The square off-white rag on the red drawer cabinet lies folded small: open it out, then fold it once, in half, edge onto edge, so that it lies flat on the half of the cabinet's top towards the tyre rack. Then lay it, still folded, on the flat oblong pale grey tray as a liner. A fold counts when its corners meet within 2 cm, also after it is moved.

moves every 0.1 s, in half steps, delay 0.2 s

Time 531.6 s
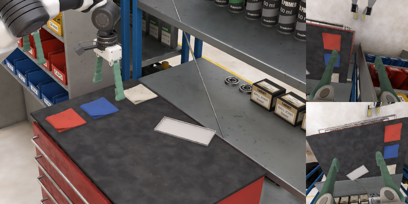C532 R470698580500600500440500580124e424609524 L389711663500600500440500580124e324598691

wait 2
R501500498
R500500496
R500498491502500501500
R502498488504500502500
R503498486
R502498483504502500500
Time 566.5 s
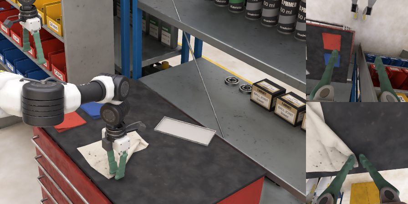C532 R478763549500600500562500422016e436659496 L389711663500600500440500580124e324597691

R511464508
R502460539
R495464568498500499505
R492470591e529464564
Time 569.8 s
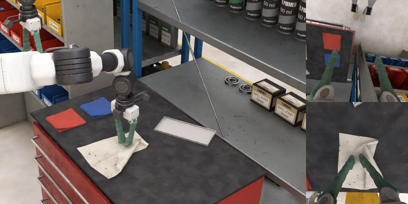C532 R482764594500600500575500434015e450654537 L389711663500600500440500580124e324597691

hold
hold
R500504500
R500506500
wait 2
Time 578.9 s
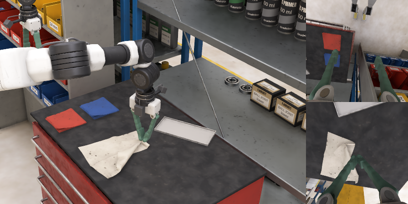C532 R503749579500600500588500452000e449648536 L389711663500600500440500580124e324597691

R550534461498488499500e509538521
R545538467501492498500e513546518
R538540471501496498500e508542518
R531536476e507536520
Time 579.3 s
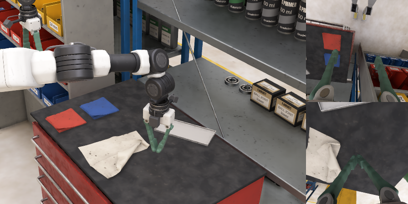C532 R513756571499600500591501459000e451656541 L389711663500600500440500580124e324597691

R522526485498498499500e501524519
R515516490e501514512
R507506495e498506504
hold
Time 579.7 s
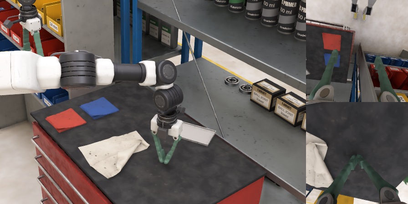C532 R519761567499600500592500461000e452661545 L389711663500600500440500580124e324597691

hold
hold
hold
hold
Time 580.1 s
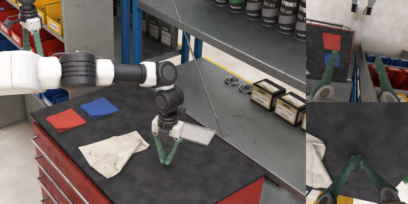C532 R519762567500600499592500461000e452662545 L389711663500600500440500580124e324597691

R492490507500500500518
R481478515
R465464527500504500500
R448458538500508500500
R434464551500514500500
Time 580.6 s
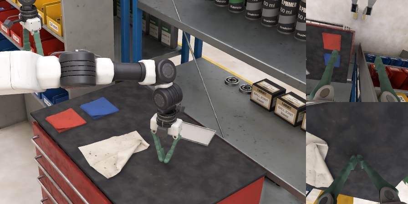C532 R516759569500600499592500460012e451658541 L389711663500600500440500580124e324597691

R427476556502520501500
R422486560502526501500
R421490562501528503500
R421492558501526503500
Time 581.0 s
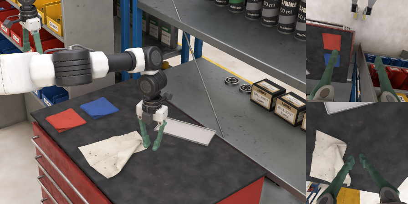C532 R502752580501600500586499450018e449653533 L389711663500600500440500580124e324597691

R428494554501524503500e497486505
R446496541499518502500e495478513
R464496528499512502500e497482514
R481498515e496494503
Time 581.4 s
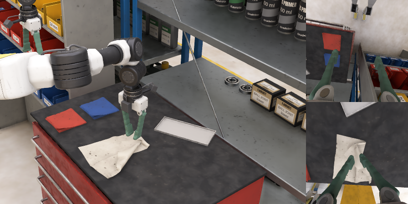C532 R486750592501600500576499435018e449651534 L389710663500600500440500580124e324597690

R494500503502502501500e499498497
hold
hold
R503510499
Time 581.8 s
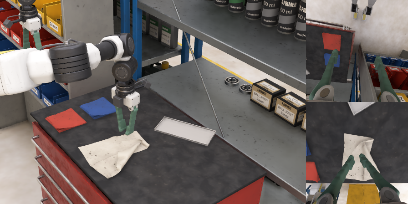C532 R483750595501600500573499432018e449650535 L389711663500600500440500580124e324597691

R504520497500502500500
R506536494499504502500
R506546492501506503500
R504548493
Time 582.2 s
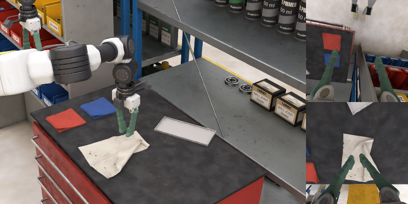C532 R483753594500600500572500431018e449652535 L389711663500600500440500580124e324597690

R504540497
R503528499
R500518500
R498510499
